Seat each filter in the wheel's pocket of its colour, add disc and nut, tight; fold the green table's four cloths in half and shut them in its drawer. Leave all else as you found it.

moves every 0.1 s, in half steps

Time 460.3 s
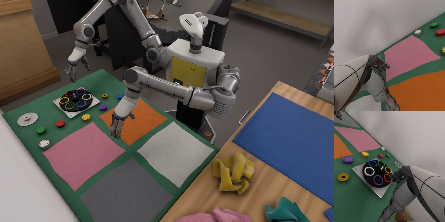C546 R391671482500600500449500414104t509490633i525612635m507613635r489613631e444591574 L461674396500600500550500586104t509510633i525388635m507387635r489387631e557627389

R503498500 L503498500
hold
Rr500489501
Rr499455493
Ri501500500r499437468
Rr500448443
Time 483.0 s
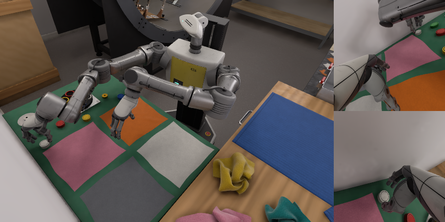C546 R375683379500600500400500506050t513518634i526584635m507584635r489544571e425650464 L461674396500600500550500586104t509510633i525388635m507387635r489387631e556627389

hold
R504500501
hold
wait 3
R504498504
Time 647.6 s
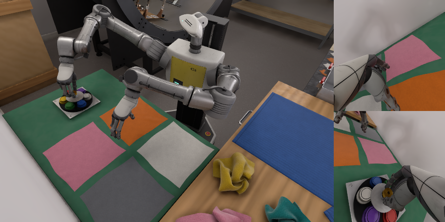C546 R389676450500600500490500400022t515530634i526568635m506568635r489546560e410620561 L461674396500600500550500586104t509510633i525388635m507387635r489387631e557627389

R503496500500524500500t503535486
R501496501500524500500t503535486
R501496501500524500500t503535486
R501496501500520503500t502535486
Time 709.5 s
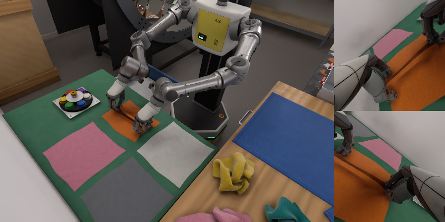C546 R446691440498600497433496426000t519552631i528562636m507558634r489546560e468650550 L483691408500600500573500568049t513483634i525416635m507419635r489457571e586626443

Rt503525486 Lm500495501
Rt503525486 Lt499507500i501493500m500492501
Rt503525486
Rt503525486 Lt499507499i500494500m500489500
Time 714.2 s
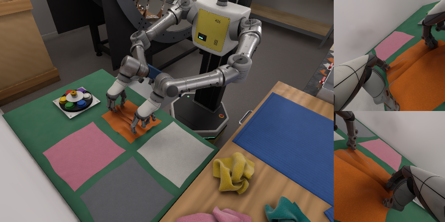C546 R446690440498600497433497425032t515526634i525574635m507575635r489543571e468650550 L483685408500600500573500568098t510505634i526391636m507392635r489457571e587623442

R500482503t499497500i500504500m500504500 L506488506t502490500i500508499m500510500
R500476503501500499500i500502500m500502500 L510486512501498499500t502490500i500509499m500511500
R504468504t499496500i500504500m500504500 L517488519t502490500i500510500m500511500
R510466510503500497500t500498500i500502500m500501500 L523492525t502489500i500510500m500511500
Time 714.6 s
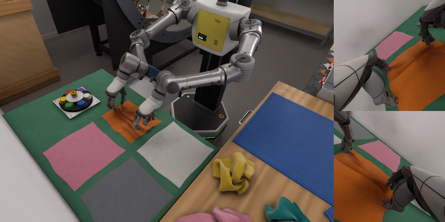C546 R446686440498600498433497425038t514524634i525578635m507578635r489543571e468648549 L484683410500600500572500569075t511494633i526402635m507404635r489457571e589621441

R517470519t499496500i500504500m500504500 L526494528501500499500t502489500i500510500m500510500
R525480526503498497500t500499500i500501500m500501500 L528494529503500497500t501495500i500510500m500510500
R529492530504498498500t499497500i500503500m500503500 L526496530503498497500t500497500i500506500m500505500
R531498532504500498500 L528498529t500497500i500505500m500504500
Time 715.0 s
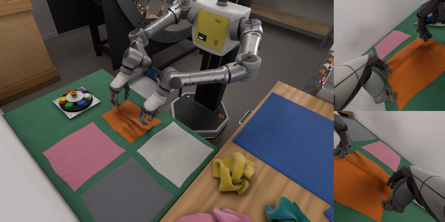C546 R451682444500600500434500425044t514521634i525581635m507581635r489543571e465648552 L490683415501600501572498569054t513485633i526414635m507416635r489457571e594619439

R531500532503500497500 L528498529503498497500i500504500
R532500530503500497500 L528498529i500502500
R532500530504500496500e495506511 L526496530503500497500t500490499i499505500m500505499r500500498
R531500532e493504513 L528498529t500499500i500501500m500500501r500500499
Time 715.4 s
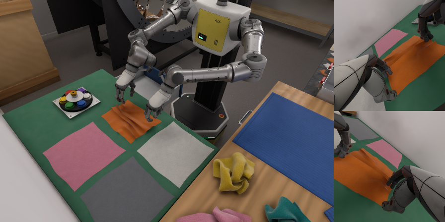C546 R457682451501600501434502425047t513519634i525582635m507582635r489543571e464651556 L495683421502600502571497570046t514480633i526418635m507419635r489457571e599617437

R531502532503498497500 L526500528503500497500t500495500i500503500m500502500
R529506530503498497500 L523504528t499504501i500498500m500497500r500500501
R525514523504500496500 L519514524503498497500m500498500
R517522519506500497500 L515522517
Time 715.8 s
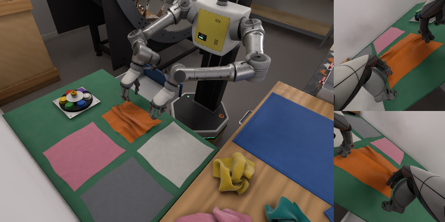C546 R463684457504600503434505425047t513519634i525582635m507582635r489543571e462653560 L500685426504600504571495571047t513481634i525418635m507418635r489457571e603617436

R512526511 L509526508
R504524504 L504522504501500499500
R501516501501500499500 L500516503
R500510503 L500510503
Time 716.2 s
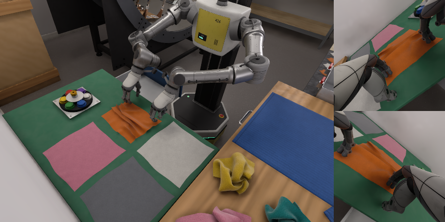C546 R464689458504600505434507425047t513519634i525582635m507582635r489543571e463656561 L501689427505600505571493571048t513481634i525417635m507417635r489457571e603619436

R500508503 L500506503
R501508501 L501506501
R501508501 L501506501
R501506501 L501506501
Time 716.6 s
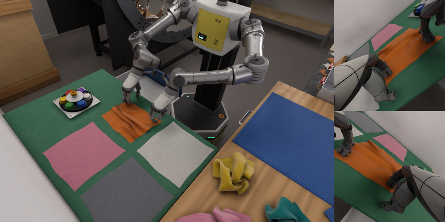C546 R464691458504600505434507425047t513519634i525582635m507582635r489543571e463657561 L501691427505600505571494571047t513481634i525417635m507417635r489457571e602620437

hold
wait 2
R502504504i500500501m500501500
R503504506 L502502504
R504504507 L503502506i501499501
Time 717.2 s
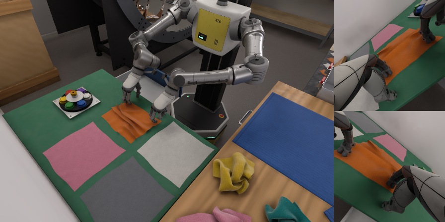C546 R464691458504600505434506425048t513519634i525583636m507583635r489543571e463657561 L501691427504600504571494571047t513481634i525418635m507417635r489457571e602620437

R506504508 L504502507
R507504510 L506502508
R510504512 L509504511
R512504514 L510504512i500502500
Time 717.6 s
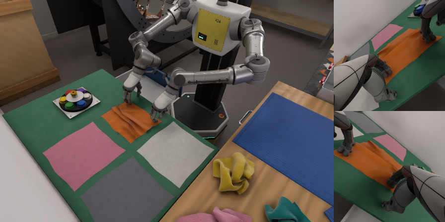C546 R465690459504600504434506425050t513519634i526588636m507583635r489543571e463658562 L502690428504600504570495571050t513481634i526414636m507417635r489457571e603620436

R513504515i500493499 L509504514i500504500
R515504517i500492499 L509504514i500506499
R515504517i500492499 L512504514i500508499
R515504517i500493499 L513504512i500508499
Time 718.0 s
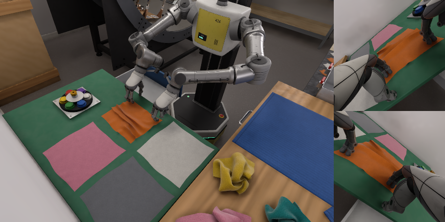C546 R468691461504600504434506425049t513519634i526585635m507583635r489543571e463659564 L503691430504600504571495571050t513481634i526414636m507417635r489457571e605619436

R515504517i500493499 L513502512i500507499
R515504517m500499500 L512502514m500502500
R512504517i500499500 L512502514i500498500m500503500
R512504517i500503501m500495500 L510502512m500504500
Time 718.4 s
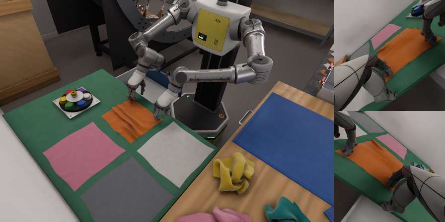C546 R470691464504600504434506425047t513519634i526578635m507586635r489543571e463660565 L505691432504600504571495570048t513481634i526421635m507415635r489457571e606619436

R513504515i500504501m499494500e496500507 L512502511i500497501
R515504517 L510502512m500505500
R515504517m499493500 L512502514
R515504517m500497500 L510502512
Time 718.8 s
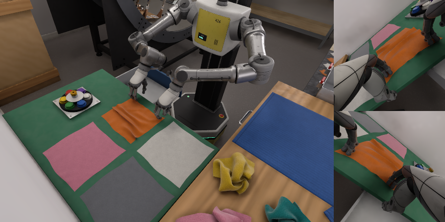C546 R472691467504600504434506425048t513519634i526587636m506581635r489543571e462660567 L507691434504600504571494570048t513481634i526417636m507417636r489457571e607619435

R515504517m501501500 L512504511
R515504517i499494499m501503500 L512504511i499502500
R513504515i499492499 L513502512m500501499
R512504514i499492499 L510504512i499505499m500499500
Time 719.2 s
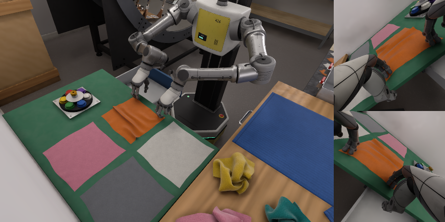C546 R475691469504600504434506425049t513519634i526586635m507582635r489543571e462662568 L508690435504600504571495571049t513481634i526414636m507420635r489457571e609618435

R512504514i499492500 L509504511i499506499m500498500
R510502512i499492500 L509502508i500506499
R507502510 L509502508i500506499
R506504508i499493499
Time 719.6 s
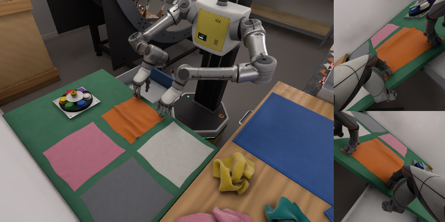C546 R477691471504600504434506425047t513519634i525582636m507582635r489543571e462662569 L510691437504600504571494571047t513481634i525419635m507416635r489457571e610618435

R504504507 Li500499501m500501500
Ri500495499 L504502504i500497501
R502502504i500496500
R502494504 L503494503m499503500
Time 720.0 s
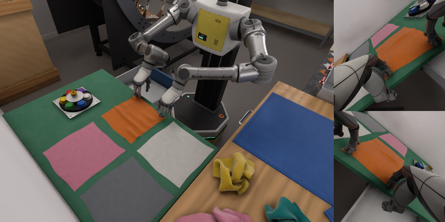C546 R477691471504600505434506425046t513519634i525580635m507583635r489543571e462662569 L510691437504600504571494570048t513481634i525418635m507415635r489457571e610618435

R502486504i500498500m499500500 L503486503
R501476501i501500500 L501476501m500502500
R501472501i501504500 L500470503m501500500
R501470501i500504500 L500470503
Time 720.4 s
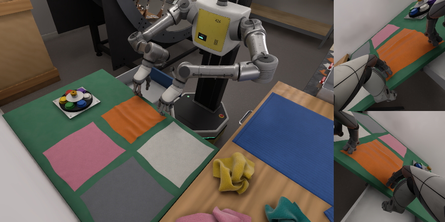C546 R477687472504600505434507425046t513519634i526579635m506583635r489543571e461661569 L510687437504600505571494570047t513481634i525418635m507418635r489457571e610616435

R500474503 L501474501m500499500
R500484503 L501484501
R501494501
hold
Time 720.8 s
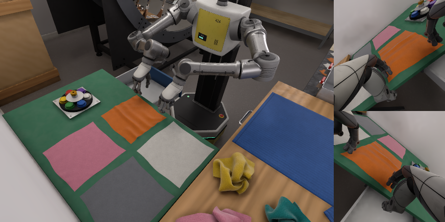C546 R477684472504600505434507425047t513519634i525582635m506583635r489543571e461659568 L510684437504600505571494571048t513481634i525418635m507417635r489457571e610614435

R501498501
hold
hold
R490498493 L493498493
R480496481499500501500 L480496481499500501500
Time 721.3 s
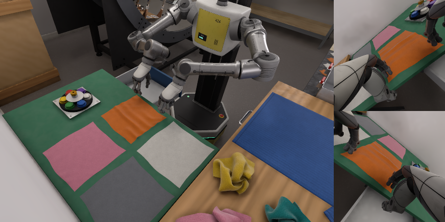C546 R476684471504600505435507425047t513519634i525582635m506583635r489543571e461659567 L510684437505600505571494571048t513481634i525418635m507417635r489457571e610614435

R461496463497502503500 L464496463497502503500
R448494448494502503500 L451496448496502504500
R439494442493502504500e503474470 L443494441496502504500
R438494441494502506500 L442492439494502506500
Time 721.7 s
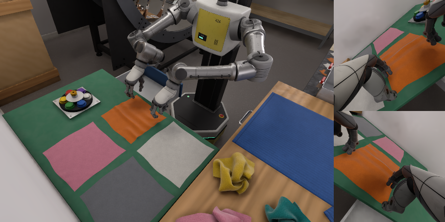C546 R466683461503600503434504425047t513519634i525582635m506583635r489543571e462655563 L500683426503600503572496570048t513481634i525418635m507417635r489457571e603616436

R439494442494504506500 L442492442494502506500
R440496441493504504500 L442496442493502507500
R445512448493502504500 L448512445494502506500
R454528456 L456528456496502504500
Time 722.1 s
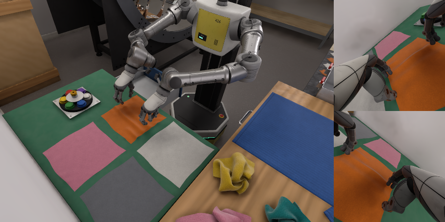C546 R454684449500600501432501427047t513519634i525582635m506583635r489543571e464651555 L488683414500600500573500569048t513481634i525418635m507417635r489457571e593619439

R471534475 L475536474
R491532492 L493532493
R500522503 L501522501
R503512503 L502510504
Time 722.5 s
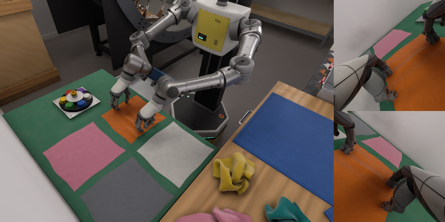C546 R450690445500600500432500427047t513519634i525582635m506583635r489543571e467653553 L485690411499600500573501568048t513481634i525418635m507417635r489457571e589624441

R501506501 L501506501
R501506501 L501506501
hold
hold
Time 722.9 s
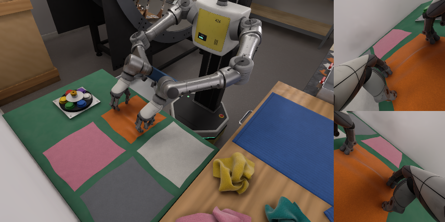C546 R450691445499600499432499427047t513519634i525582635m506583635r489543571e467653553 L485691411499600499573501568048t513481634i525418635m507417635r489457571e589625441

hold
Rt500501500 Lt500498500i500501500
Rt500507499i500498500m500497499r500500499 Lt500493499i500503499m500503499r500500499
Rt501512498i500495500m500495499r500500497 Lt501487498i500506499m500506499r500500497
Rt501516498i500493500m500494499 Lt501484497i500507499m500507498
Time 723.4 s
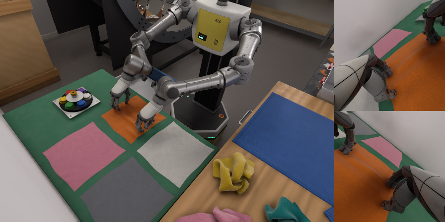C546 R451691445500600500432499427039t514524633i525579635m506579634r489543569e467653553 L485691411499600499573501568037t514475633i525422635m507422634r489457569e589625441

Rt501515498i500494499m500495499r500500497 Lt501486498i500506500m500506499r500500497
Rt500509498i500494499m500495499r500500497 Lt500491499i500505500m500505500r500500497
Rt499502500m500497500r500500497 L502500504t499498500i500503500m500502500r500500497
R502502504500500500500t499498501i500497500r500500497 Lt499501501m500501501r500500497
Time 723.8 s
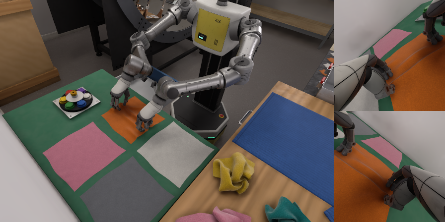C546 R450691445499600499432499427023t516535632i526575635m506574634r489543566e467653553 L485691410499600499573502568023t516466632i525426635m507427634r489457565e589625441

R502502504t499496501m500500501r500501497 Lt499503501i500502500r500499497
Rt499497501 Lt499503501
Rt499496501r500501500 Lt499503501i500501500r500499500
Rt499495501i500499500m501501500r500500503 Lt499505501i500499500m500498500r500500504
Rt499493502i500501501m501502501r500499506 Lt499507501i500498500m500497500r500501506
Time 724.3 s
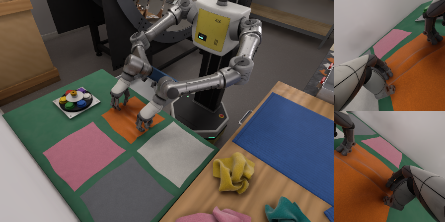C546 R450691445499600499432498427025t516533633i526575635m506574634r489544565e467653553 L485691410499600499573502568025t516467633i525426635m507427635r489456564e589625441

Rt499492502m500503501r500499506 Lt499508501r500501506
Rt498491501r500500505 Lt498509502i500498501m500498501r500501504
Rt498491501i500502500m500501500 Lt498509502
Rt498490501r500500501 Lt498509501r500500501
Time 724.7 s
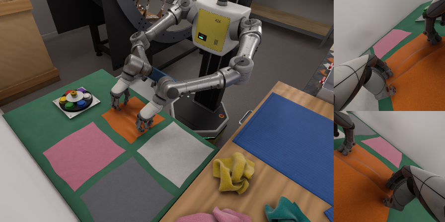C546 R450691445499600499432499427031t515528634i526576636m507576635r489544571e467653553 L485691410499600499573502568031t515471634i525424636m507424635r489457571e589625441

Lt498509501
Rt499498501i500499500 Lt499507501i500502500m500502500
Rt500503500i500496500m500498500r500500499
Rt500508499i499494499m500496499r500500497 Lt500499500i500503499
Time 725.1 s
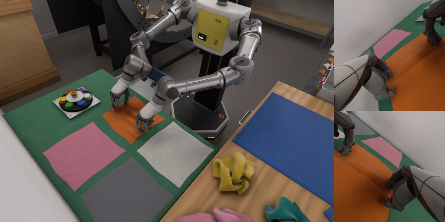C546 R450691445499600499432499427032t515528634i526576636m507576635r489544571e467653553 L485691410499600499573501568033t515473634i525424636m507425635r489457571e589625441

Rt501510498i499494499m500494499 Lt500493499i500505499m500503499r500499497
Rt501512497i499494498m500494498r500500497 Lt501489498i500506499m500505499r500500497
Rt501511497i500496499r500500497 Lt501486497i499506499m500506498r500500497
Rt500508498i500496499m500497499r500500497 Lt501487497i499505499m500505499r500500497
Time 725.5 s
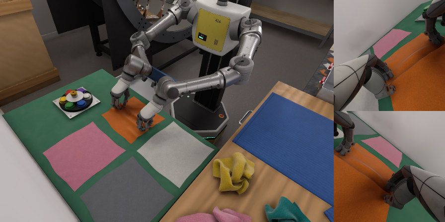C546 R450691445499600499432499427015t517538632i525569634m507570633r489544568e467653553 L485691411499600499573501568022t516468633i525430635m507429634r489456568e589625441

Rt499504499m500498500r500500497 Lt500491498i500504499m500504499r500500497
Rt499503500i500497500m500498500r500501497 Lt499496499r500500497
Rt499500500r500501497 Lt499501501m500501500r500499497
Rt499498501m500500501r500501497 Lt499503502i500501501m500500501r500499497
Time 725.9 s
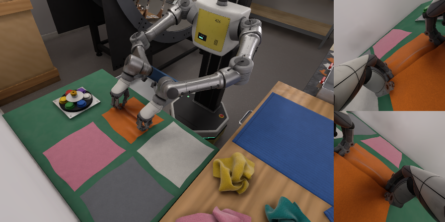C546 R450691445499600499432498427008t518543631i525567634m507567633r489544563e467653553 L485691410499600499573502568008t517458631i525433634m507434633r489456564e589625441

Rt499498501m500500501
Rt499499501r500501498 Li500502500r500499498
Rt499502500i500496500m500498500 Lt499499500i500503500m500502500r500499500
Rt500505498i500495499m500496499r499502499
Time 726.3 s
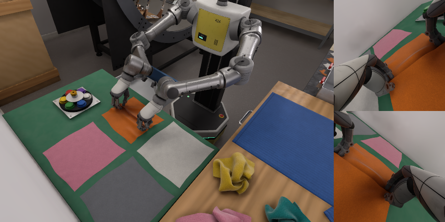C546 R450691445499600499432498427009t517542632i525567634m507566634r489546561e467653553 L485691410499600499573502568010t517460633i525434635m507434634r489455562e589625441

Rt500506498i500494499 Lt500498499i500504499
Rt500505499m500497499 Lt500493498i499506499m500504499
Rt499503499i499496499 Lt500491497i499507498m500505498r500500499
Rt499503499i499496499m500498499 Lt500493498r500499498
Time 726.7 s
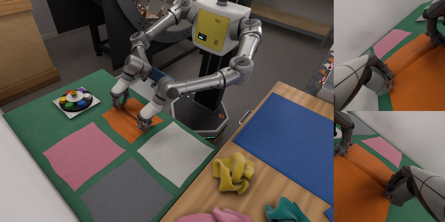C546 R450691445499600499432498427001t518546631i525564634m507563633r488547560e467653553 L485691410499600499573502568000t518454631i525437635m507438633r489454562e589625441

Rt499503499i499496499 Lt500495498i499505498m500503499
Rt499503499 Lt499496499
Rt499503499m499498500 Lt499496499
Rt499503499 Lt499496499
Rt499503499i500496499 Lt499496499i500505499
R503498503t499503499m500498499 L501496501t499496499
R503492503t499504499 L501492501t499496499m499503500
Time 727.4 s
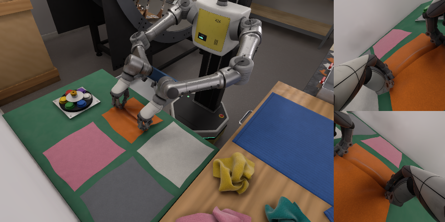C546 R450691445499600499432499427000t518546631i525562634m506562633r488547560e467653553 L485691411499600499573501568000t518453632i525439635m507440633r489453561e589625441

R500486503t499504499i499496499 L501486501t500495498i499505498
R500480503t499504499m500498500 L501478501t500495498
R500474503t499504499e496482496 L503472503t500494498i499505499m500502499
R500470503t499504499 L503468503t500494498
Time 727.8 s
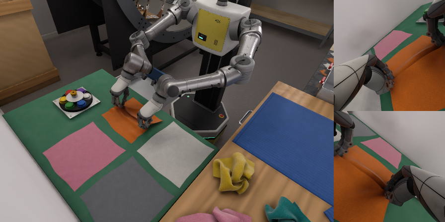C546 R450689445499600499432499427000t518546631i525562634m506562633r488547560e466652553 L485689410499600499573501568000t518453632i525439634m506441633r489453561e590623441

R499464504t500505499i499496499m500497499 L504466501t500494498
R499460504t500505499i499495499 L503462500t500494498i499506498m500502499
R500456503t500505499m500497499 L501456501t500493498
R501452501t500506498i500494498m500496499 L500450503t500493498
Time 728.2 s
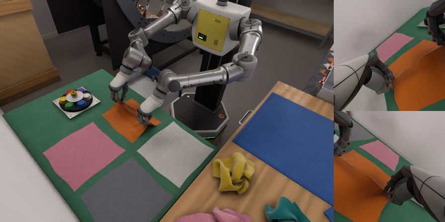C546 R450681445499600499432499427000t518547632i525562635m506561634r488547560e465648553 L485680410499600499573502568000t518453632i525440635m506442633r489453561e591619440

R501448501t500506498 L501448501t500493498m500503499
R501448501t500507498i499493498 L501448501t500493497i499507498
R500450503t500507497m500496498 L503450503t500493497
R503450503t500508497 L502450504t500493497
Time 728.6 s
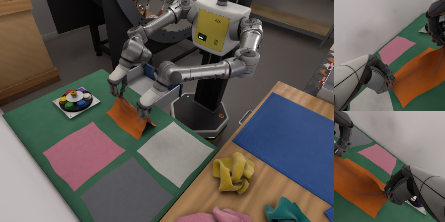C546 R450670445499600499432499427000t518546632i525562635m507560634r488547560e464643552 L485670410499600499573502568000t518453632i526440635m506442633r489453560e591614440

R502450504t500508497i499493498 L501450501t500492497m500503499
R501450501t500508497 L500450503t500492497
R500454503t500508497e498470490 L501454501t500492498
R501460501t500508497m500496499e500472492 L500458503t500492498
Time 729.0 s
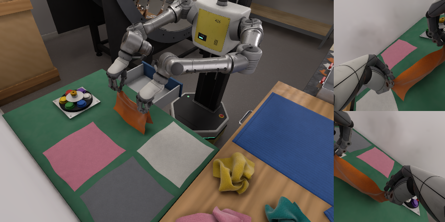C546 R450661445499600499432499427000t518546632i526561635m507560634r488547560e463637550 L485661410499600499573501568000t518453632i526440635m506442634r489453560e591609440

R500464503t500508497 L501466501t500492497m500504499
R501472501t500509497 L503470503t500491496i498508497
R501478501t500509497 L503478503t500491496
R501484501t500509497 L500484503t500491497m500504498
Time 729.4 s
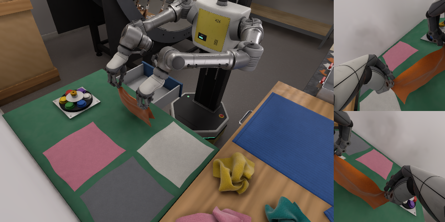C546 R450655445499600499432499427000t518546633i526561635m507559634r488547560e463634549 L485655410499600499573501568000t518453633i526440635m506443634r489453560e591606441

Rt500509497i498493498m499496498 Lt500491497
Rt500509497 Lt500491497
Rt500509496 Lt500491497
Rt500510496 Lt500491497
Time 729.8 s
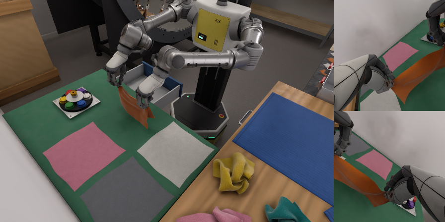C546 R450654445499600499432499427000t518546633i525561636m506559634r488547560e463633549 L485654410499600499573501568000t518453633i526440635m507442634r489453560e591605441

Rt500510496 L503498503t500491497
Rt500510497m500496498 Lt500491497
Rt500510497 Lt500491497
Rt500510496 Lt500491497
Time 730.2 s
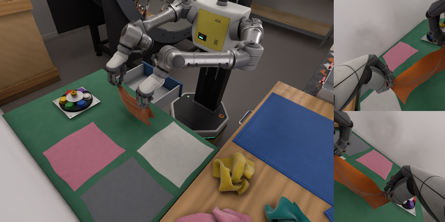C546 R450654445499600499432499427000t518546633i525561636m506559634r488547560e463633549 L485654410499600499573501568000t518453633i526440635m507442634r489453560e591605441

Rt501510496i499492497m500495498 Lt500491497
Rt501510496 Lt500491497
Rt501510496 Lt500491496
Rt501510496 Lt500491496
